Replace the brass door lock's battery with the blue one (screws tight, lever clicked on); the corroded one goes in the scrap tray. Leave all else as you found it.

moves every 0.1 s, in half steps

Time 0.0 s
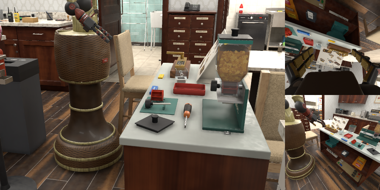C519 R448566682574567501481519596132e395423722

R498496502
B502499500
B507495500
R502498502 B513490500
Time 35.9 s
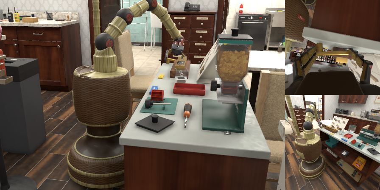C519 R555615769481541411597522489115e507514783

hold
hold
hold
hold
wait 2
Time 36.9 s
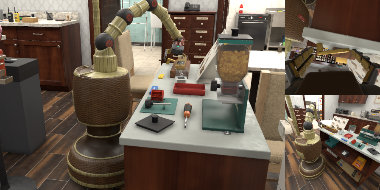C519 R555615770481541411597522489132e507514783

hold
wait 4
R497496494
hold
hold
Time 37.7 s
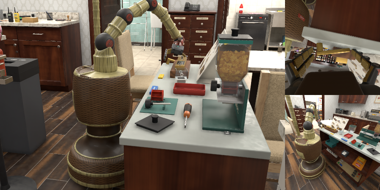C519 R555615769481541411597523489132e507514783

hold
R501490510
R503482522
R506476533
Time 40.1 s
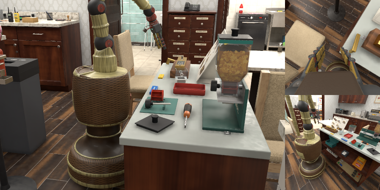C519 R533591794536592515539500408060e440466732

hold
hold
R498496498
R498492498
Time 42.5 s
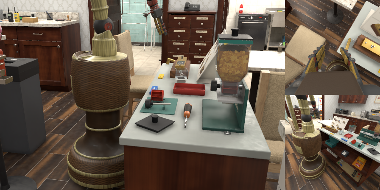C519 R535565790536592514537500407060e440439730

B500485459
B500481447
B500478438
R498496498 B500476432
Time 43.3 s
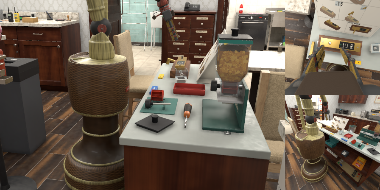C519 R550565723539592500498500400060e440439706

B499478439
B500481448
B501485460
B500490473
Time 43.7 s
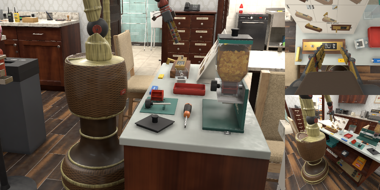C519 R548565698538592494484500401060e437439696

B500495486
hold
hold
hold
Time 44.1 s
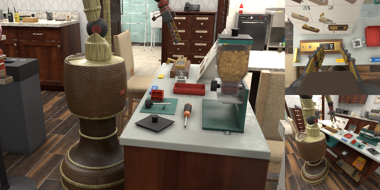C519 R548565696538592493483500402060e436439694

hold
R496500480502506500500
R495504460504514500500
R495510428506524501500
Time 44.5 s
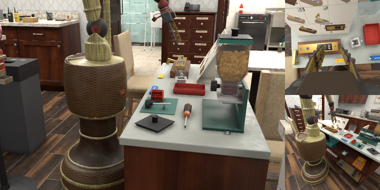C519 R548566690538592493476502403060e436439694

R494514400510534501500
R494518384510540501500
R493518378510542501500
R493518376508542499500
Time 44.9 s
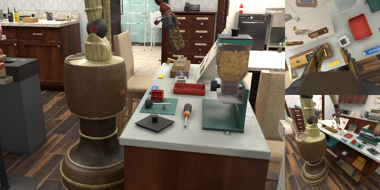C519 R547571665534593491449510415060e442440691

R491516376506542497500
R493514376505540495500
R492514374505540495500
R492512374503540496500
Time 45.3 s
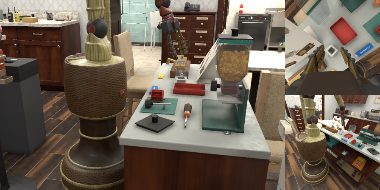C519 R547575637533593486426517435060e449442683

R492510374501540494500
R492510374499538494500
R492510374499538494500
R492512374501538494500
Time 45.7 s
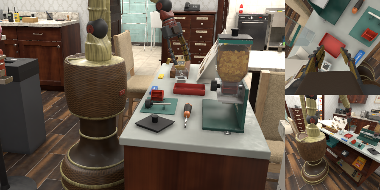C519 R546578610532592479412522459060e456445673

R492512374503536496500
R493514376504536498500
R493518378506534501500
R493522378508532503500
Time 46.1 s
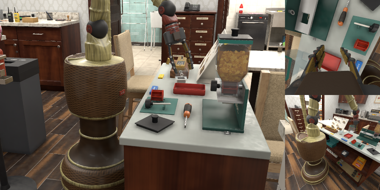C519 R545582583527594477404524484060e464452659

R493524378509532505500
R493526380511532509500
R493528382515530510500
R494530386515528510500
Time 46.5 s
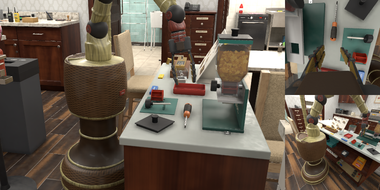C519 R544589556515597483402517509060e473464640

R495528396513524510500
R497518424509518507500
R496508454504512503500
R498500482502506502500
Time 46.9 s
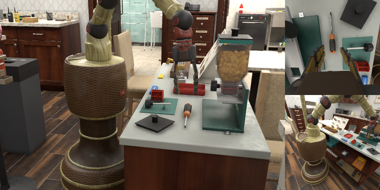C519 R543594541509599489403511522060e479478625

hold
hold
hold
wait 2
R500496504
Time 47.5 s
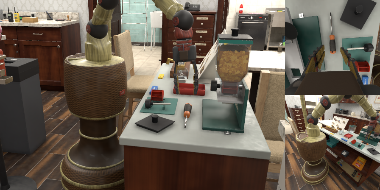C519 R543594541508599489403511522060e479479624

hold
hold
hold
R500508500502500502485
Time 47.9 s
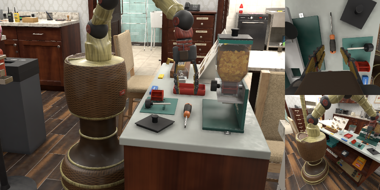C519 R544594541508599490403510522060e479478624

R503520496505498505500
R507538491511496509500
R509548491513496510500
R507554493511496509500
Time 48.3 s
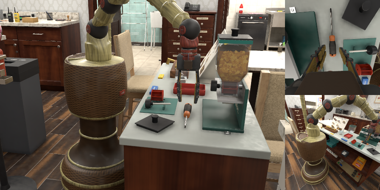C519 R545604539501600498402502520047e484489618

R504548498507496505500
R500540500
R498534502
R498524502
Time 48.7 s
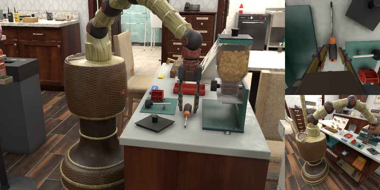C519 R545613539500600500402500519045e487497614

R500516502
R500506502
hold
hold
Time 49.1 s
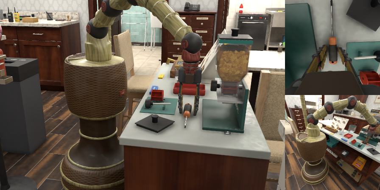C519 R546615538500600500402500519045e487498614

hold
hold
R498498502
R498500502
R498502502
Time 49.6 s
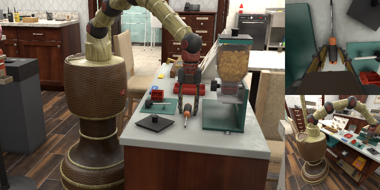C519 R546616538500600500402500519045e487499614

hold
R498496502
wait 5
R499494504
R499492504500500500460
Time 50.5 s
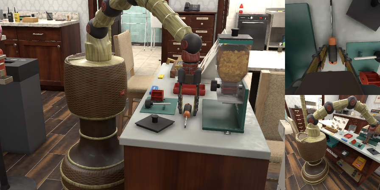C519 R545616538500600500402500519045e487499614

R500492504500502500460
R500494504500502500460
hold
R498496502500498500461
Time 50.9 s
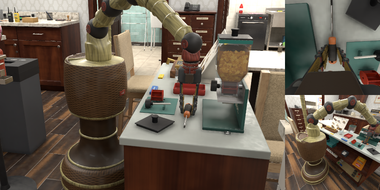C519 R546615539500600500402500520033e487498614

hold
hold
hold
hold
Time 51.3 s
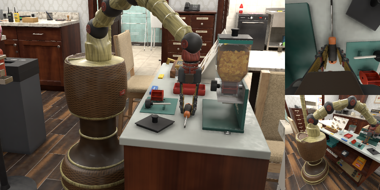C519 R545615539500600500402500519032e487498614

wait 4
R499496504
hold
hold
R500482504
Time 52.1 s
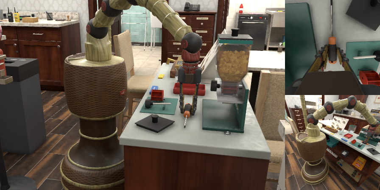C519 R545615539500600500402500519032e487498614

R500466502
R498440502
R497424506
R498416514498500498500
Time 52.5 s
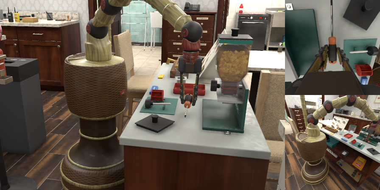C519 R545602539500600500402500519032e485492616

R496422531496498497500
R491436556493494495500
R488450582491492491500
R487464604489490489500
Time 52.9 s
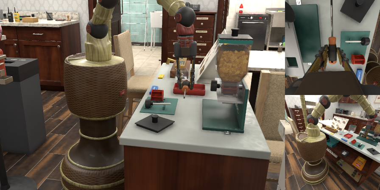C519 R544590553507600494401508514032e479475628

R486468617486488488500
R483474621486486488500
R483476621486486488500
R483478621489486489500
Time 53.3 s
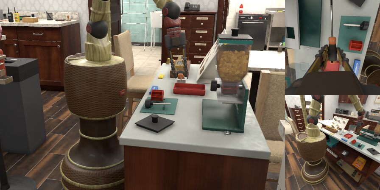C519 R540585579518597483402518503032e469457650

R485478623491484491500
R485482623493482491500
R483484621495482493500
R483486621498480496500
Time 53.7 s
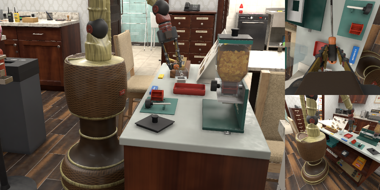C519 R536582606526594479404524488032e457448668

R485488623498478498500
R485492623500476498500
R483494621500474500500
R483494621502474502500
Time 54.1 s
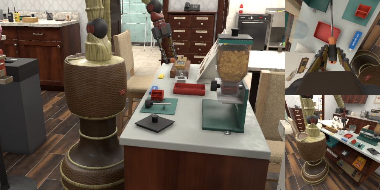C519 R533580633531594482408525470032e447443682

R483496623504474503500
R483498623505472505500
R483498623505470505500
R483498623505470507500
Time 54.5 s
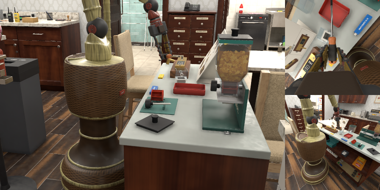C519 R529581660530595490415522452032e437442690

R483498623505470509500
R483498623507470511500
R483498623508470513500
R483500623508468517500
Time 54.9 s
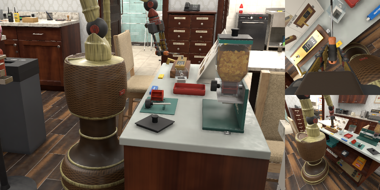C519 R525581687523597497426515434032e433441693

R483500623508466519500
R483500625509466521500
R483500625509466525500
R481502623510464529500
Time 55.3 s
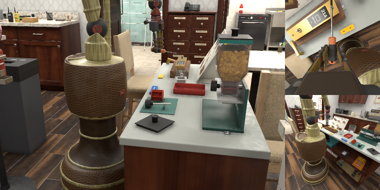C519 R521582714505600504443507418032e440441695

R481502623510462531500
R481500623510462533500
R483500623510464533500
R486504615510466533500
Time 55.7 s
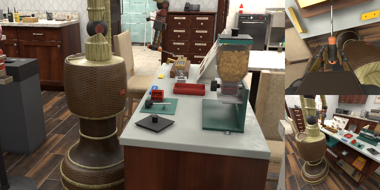C519 R517583741480598507468500405032e456444704

R490510602510470533500
R505520570510480535500
R519528536510488535500
R524528511510496529500
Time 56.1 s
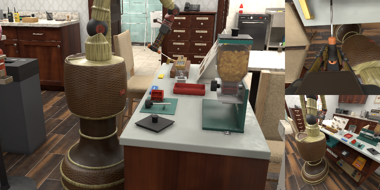C519 R518589754455589508482499402032e476454715

R518522500506500519500
R508510499503500510500
R500500500
hold
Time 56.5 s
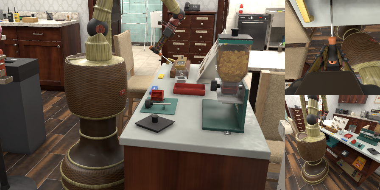C519 R520591754449585510482500402032e485459717

hold
hold
hold
R498498496
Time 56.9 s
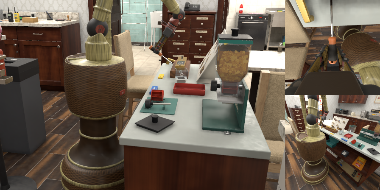C519 R520591754449585509482500402032e485459717

hold
hold
hold
R506486497499500494500
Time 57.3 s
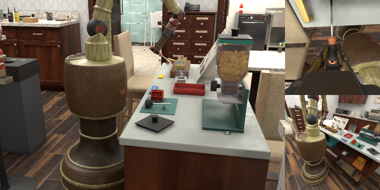C519 R521592753449585509482500402032e485459717

R517474494499500488500
R529458490496500482500
R543450489495498474500
R553450489494498468500
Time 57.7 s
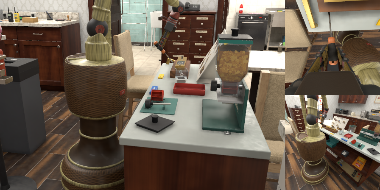C519 R528583751462592507482500402032e479454714

R553456487494500467500
R557460487494500467500
R561466486494500467500
R565474488492500467500
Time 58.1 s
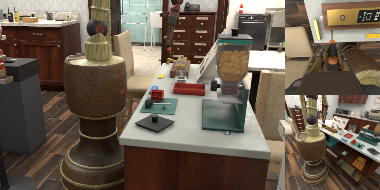C519 R541576749484599503482500402031e471450712

R563480488492500469500
R549484490495500476500
R533486492498500482500
R515478494
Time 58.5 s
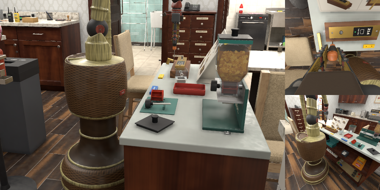C519 R552573747499600500482500402031e469449711

R500464498499500494500
R492440501
R490422501
R506426497
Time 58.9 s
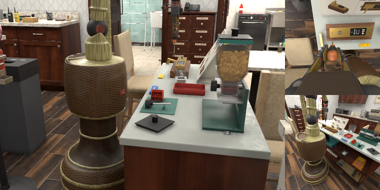C519 R551560747502600500482500402030e463445709

R529446492
R557476489
R575496487
R561502486
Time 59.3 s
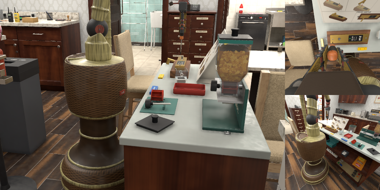C519 R564556745500600500482500402030e470448709

R537498489
R512494497
hold
R496496499
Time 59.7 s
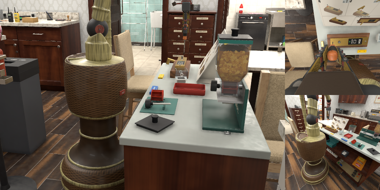C519 R568556744501600500482500402030e473449710

hold
hold
hold
hold
hold
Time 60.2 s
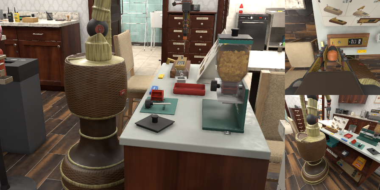C519 R568556744501600500482500402030e474449710

R496494500
R496496500
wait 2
R496496497500540500500
R494496497500580502500
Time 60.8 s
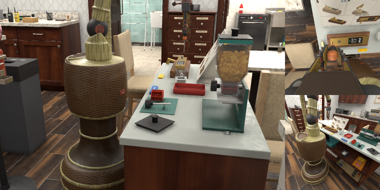C519 R567556744501600500470500405030e474449710

R492496497500594500500
R492496497500596500500
R490496497502598500500
R492498497502598500500
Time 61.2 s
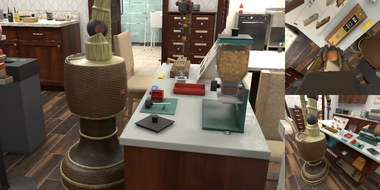C519 R566556744500600500414500449030e473449709

R492498497500598500500
R492496497500598500500
R490496497500598500500
R490496497500598500500
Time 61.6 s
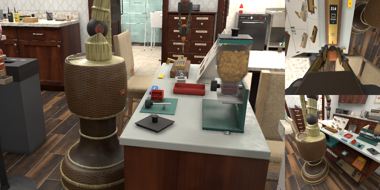C519 R565557743500600500402500521030e472448709

R492496499500596500500
R492498499500588500500
R494498499500554500500
R496496499500518500500
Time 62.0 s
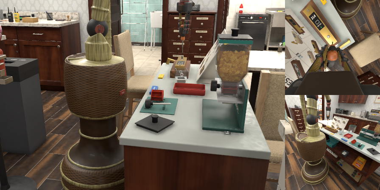C519 R564557743500600500431500573030e471448709

hold
hold
R498502502
R500506504
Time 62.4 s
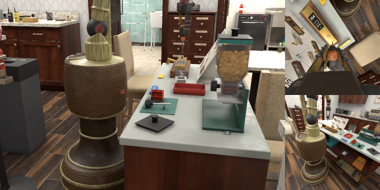C519 R564557743500600500432500573030e471448709

R500508502500502500500
R498506500
R496502500
hold
